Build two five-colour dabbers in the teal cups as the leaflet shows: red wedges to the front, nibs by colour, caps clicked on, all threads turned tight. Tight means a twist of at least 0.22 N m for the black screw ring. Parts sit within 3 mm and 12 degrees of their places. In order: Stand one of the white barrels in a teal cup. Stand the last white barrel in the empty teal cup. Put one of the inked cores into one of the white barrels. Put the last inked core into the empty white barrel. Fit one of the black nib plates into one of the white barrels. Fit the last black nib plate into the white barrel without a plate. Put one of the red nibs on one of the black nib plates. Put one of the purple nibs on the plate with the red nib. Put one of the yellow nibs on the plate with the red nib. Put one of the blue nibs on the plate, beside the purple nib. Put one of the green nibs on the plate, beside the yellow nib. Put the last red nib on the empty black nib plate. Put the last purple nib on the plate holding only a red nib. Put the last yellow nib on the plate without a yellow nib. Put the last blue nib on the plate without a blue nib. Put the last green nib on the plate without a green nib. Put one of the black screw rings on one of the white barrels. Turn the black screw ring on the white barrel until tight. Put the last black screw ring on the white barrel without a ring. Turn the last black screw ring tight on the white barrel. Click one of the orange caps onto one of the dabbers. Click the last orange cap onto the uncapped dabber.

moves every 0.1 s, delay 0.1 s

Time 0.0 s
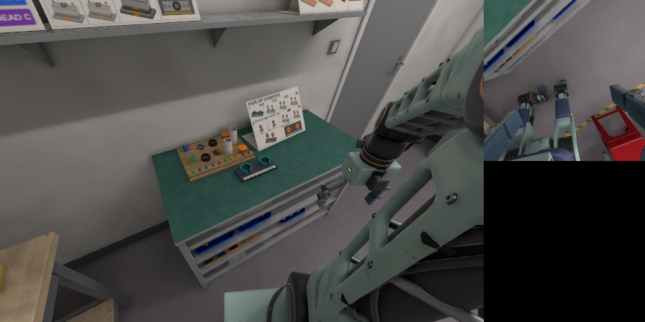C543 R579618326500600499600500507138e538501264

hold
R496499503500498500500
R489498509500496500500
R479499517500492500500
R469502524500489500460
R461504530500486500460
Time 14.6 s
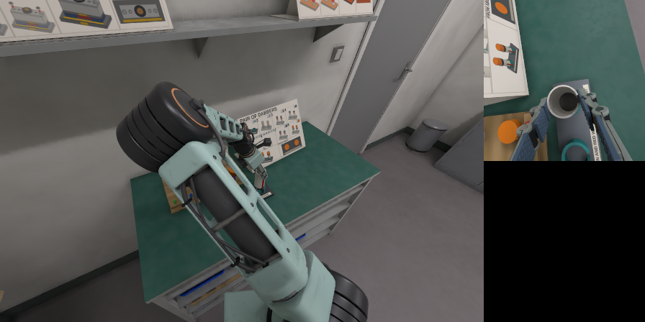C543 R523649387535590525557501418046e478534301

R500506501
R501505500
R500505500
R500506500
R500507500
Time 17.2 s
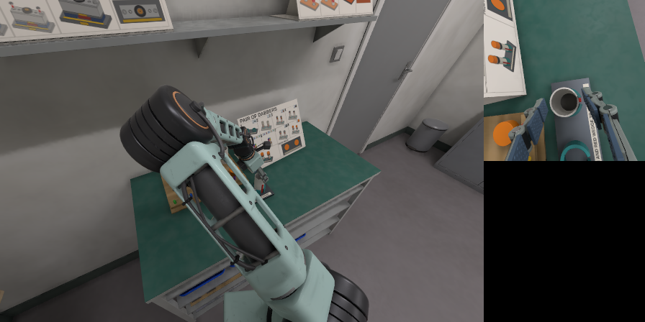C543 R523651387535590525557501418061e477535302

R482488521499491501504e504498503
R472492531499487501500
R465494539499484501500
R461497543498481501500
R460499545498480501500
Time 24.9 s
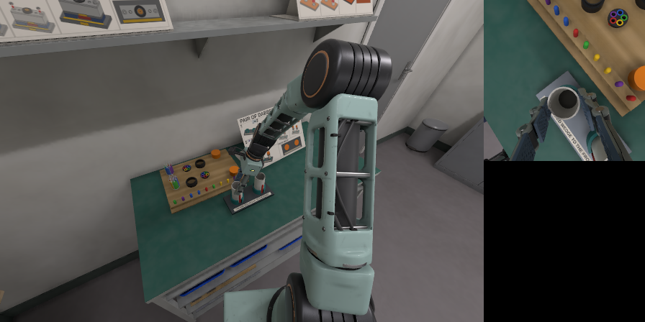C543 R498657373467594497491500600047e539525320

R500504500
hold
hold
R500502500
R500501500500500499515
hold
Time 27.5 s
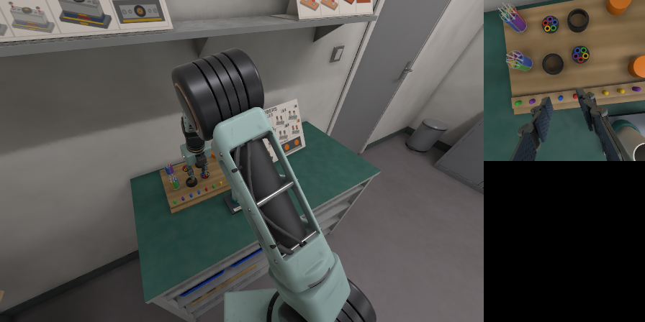C543 R453647385488597520585500553044e491527306

R455503510498532499500
R456505510498531500500
R458505509498530500500
R465506508498525501500
R471507507499520501500
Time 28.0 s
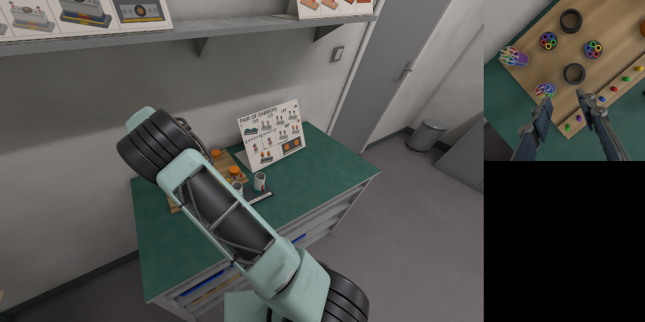C543 R430648390502598519600499497044e469548306

R480508505500515501500
R487508503500509501500
R494505501500504501500
hold
hold
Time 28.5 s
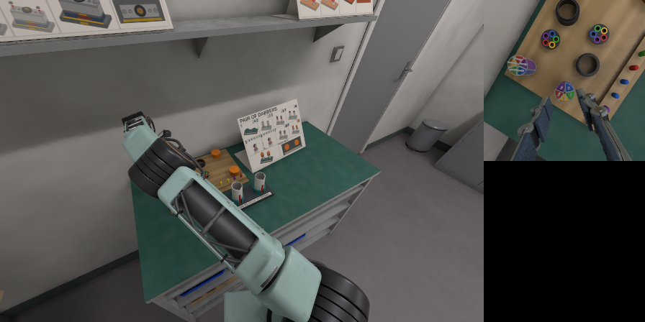C543 R420652393506598517596499473044e465563310

hold
R499509503
R499518505500501501500
R500520504
R500516501
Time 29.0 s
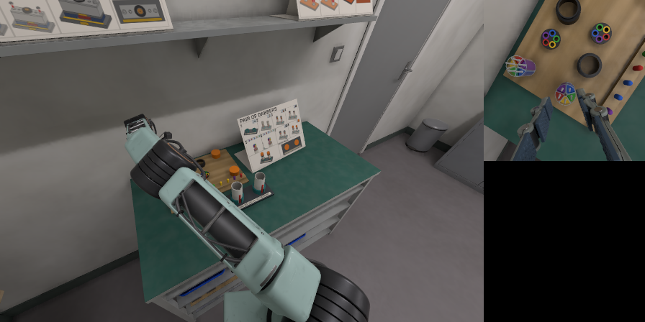C543 R420656394505598517596500472044e465565312

R500509500
hold
hold
hold
hold
R500500500500500500477
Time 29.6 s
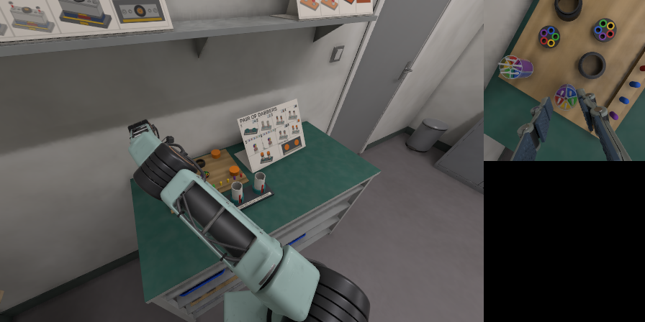C543 R420660394505598517596500472044e465567312

hold
hold
hold
hold
hold
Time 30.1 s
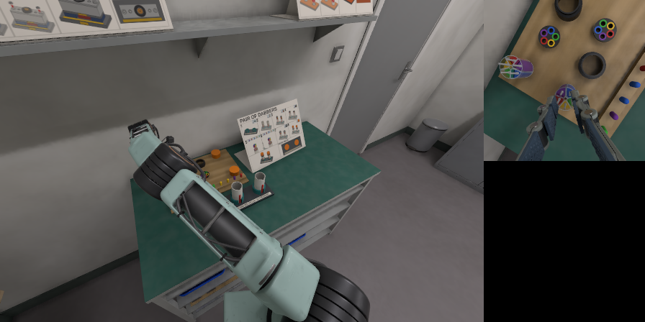C543 R420660394505598517596500472024e465567312

R500498500500500500495
R501491500500499500500
R503482499500497500500
R512476497500489500500
R523475495500481500500
R532476493500474500500
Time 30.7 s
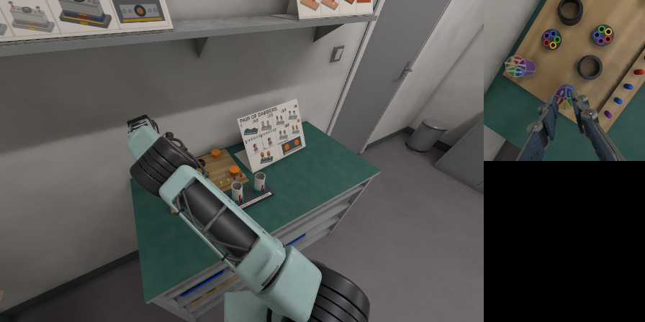C543 R422654393503598517598500479024e466560310

R536479491500469499500
R537481490500468499500
R538483490499468499500e532463497
R539484491499467499500e534468499
R537486491500467500500
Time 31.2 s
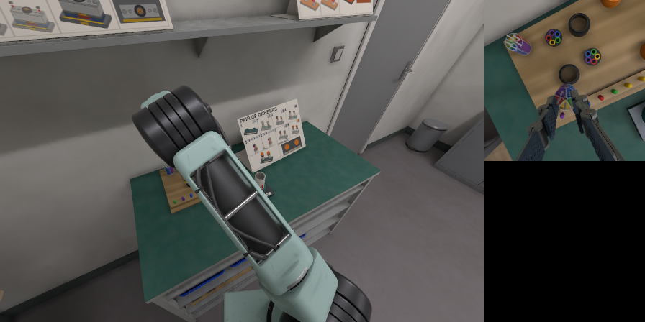C543 R441643388494598517594500534024e481535306

R538487491500467500500
R538488491500468499500
R538489491500467499500
R538489491500467499500
R538490491499468500500
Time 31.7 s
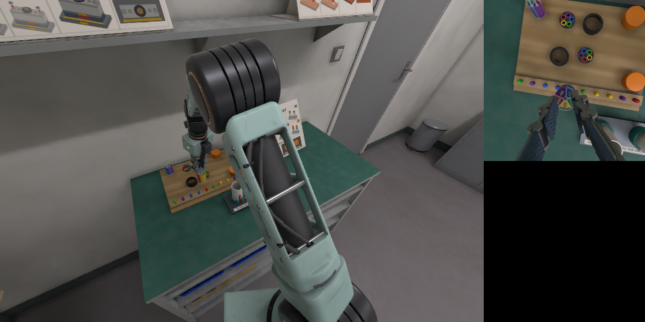C543 R461636383486598510556500583024e501522306

R538491490499467500500
R538491490500466500500
R538492490500467499500
R536494491500469499500
R535496492500470500500
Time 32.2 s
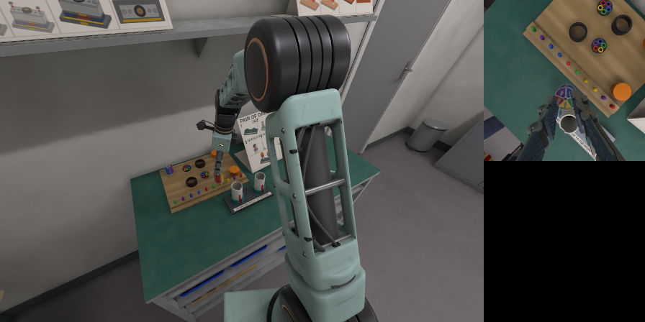C543 R481631378482598499499500600024e517516306

R530498493500474500500
R525500494500478500500
R518503495500484499500
R511505497500490499500
R505504499e498501501
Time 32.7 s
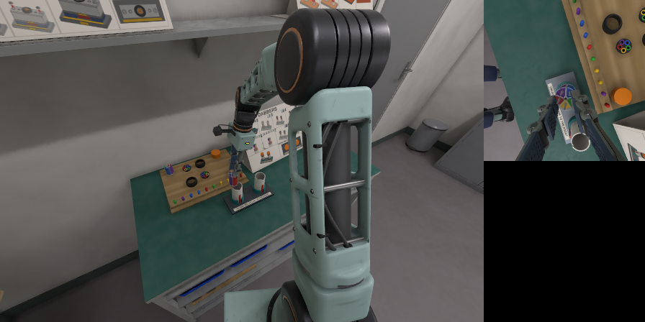C543 R496630374484598492456500590024e525515306

Re497500499
R500499500500500500500
R500499500
hold
R501502501
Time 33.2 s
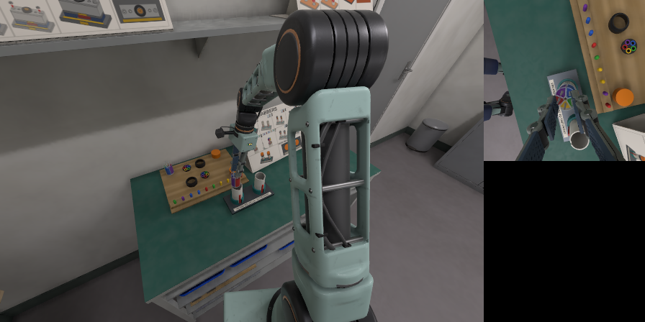C543 R498631373485598491452501588024e525515307

R503503502501501501500
R503504502
R501504500
R500505499
R500505500
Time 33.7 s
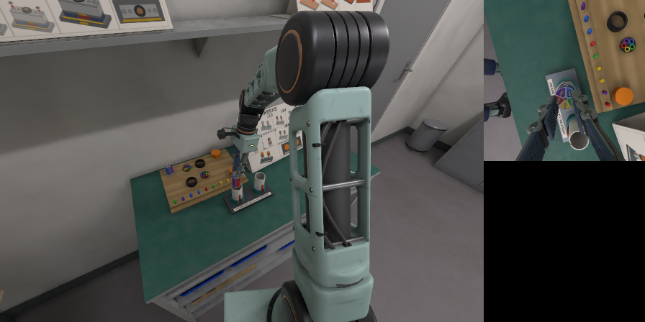C543 R498633374484598492453499588024e525516307

R500505500
R500506500
R500506500
R500506500
R500505500
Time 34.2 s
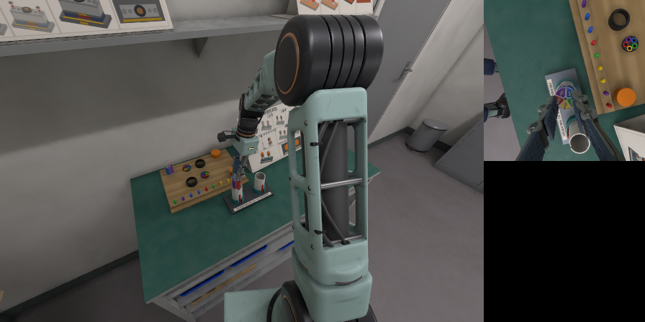C543 R498636374484598492452500588024e525516309

R500505500
R500505500
R500506500
R500506500
R500506500
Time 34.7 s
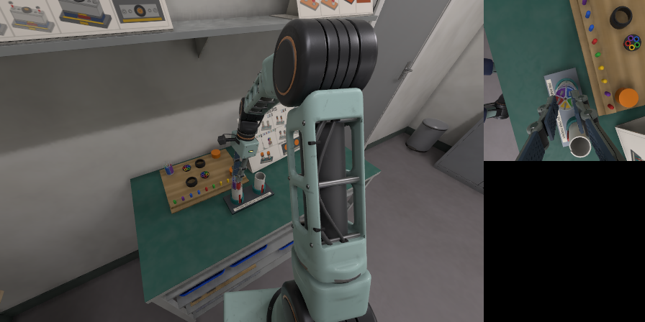C543 R498639374484598492452500588024e525517310

R500506500
R500506500
R500505500
R500505500
R500505500
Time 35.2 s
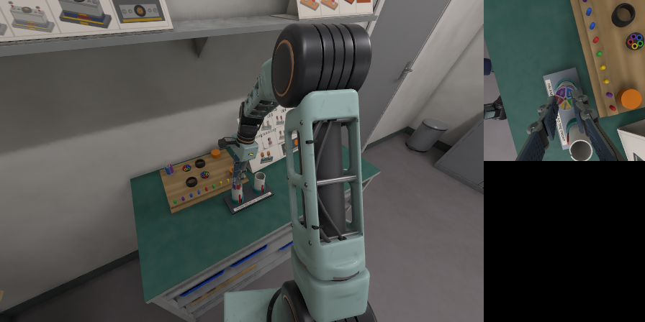C543 R498642374484598492452500588024e525519312

R500506500
R500506500
R500506500
R500506500
R500506500
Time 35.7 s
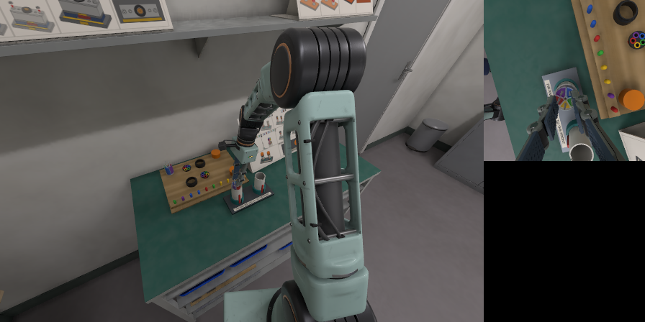C543 R498645374484598492452500588024e525520313

R500505501
R500505501
R500505501
R500506500
R500506500
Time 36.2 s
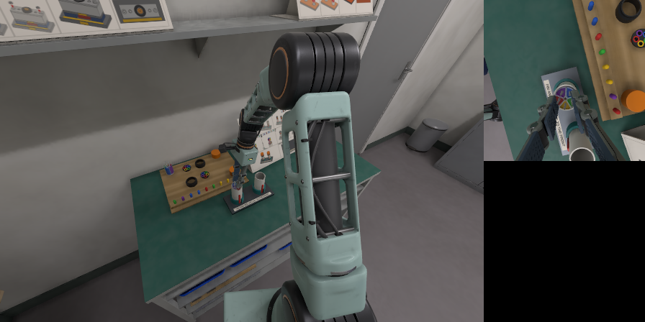C543 R498648374484598491452500588024e524521315

R500506500
R500505501
R500503501
hold
hold
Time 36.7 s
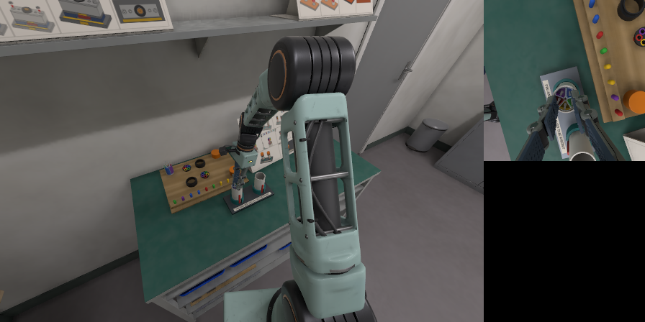C543 R498651374484598491452500588024e524522316

R500500500501500500510
R500500500501500500508
R500500500500500500500
hold
R500499500
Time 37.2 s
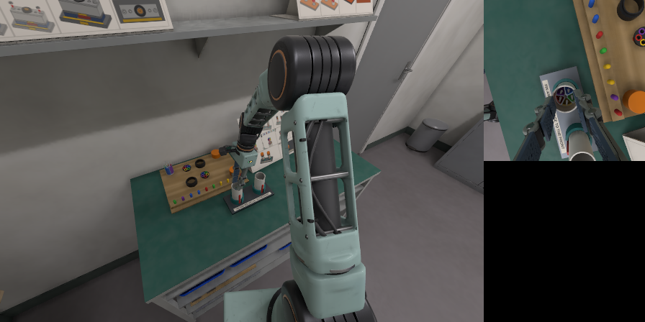C543 R498651374484598492452500588032e524522316

R500492499
R497486500
R489488504500503501500
R479494509499507502500
R465498515498512503500
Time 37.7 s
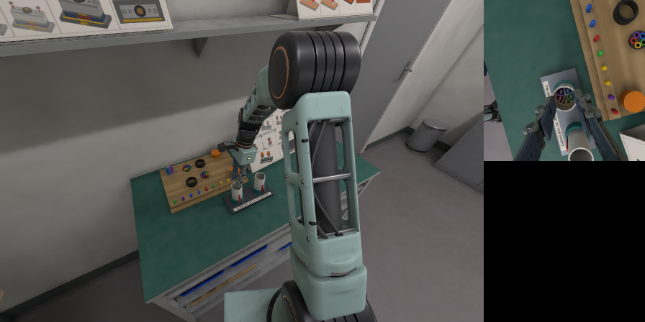C543 R496646375484598492454499589032e524521315

R454499519498516503511e479513510
R446500522499518504500e475515511
R442500524499519505500e475517511
R442501525499520506500e475518511
R442502526500521506500
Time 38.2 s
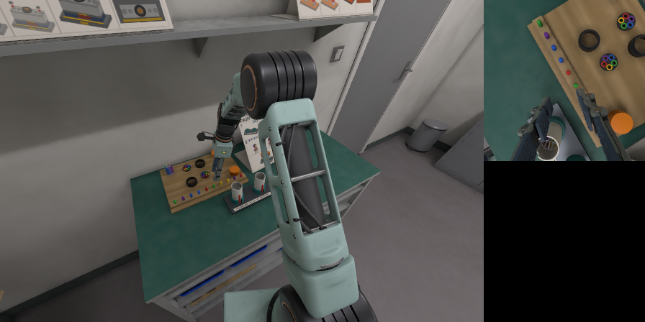C543 R472646385476597495481500598043e513528320

R441503525501521506500
R441503525501520505500
R442503525501520505500
R441504526502520506500
R443505526502520506500
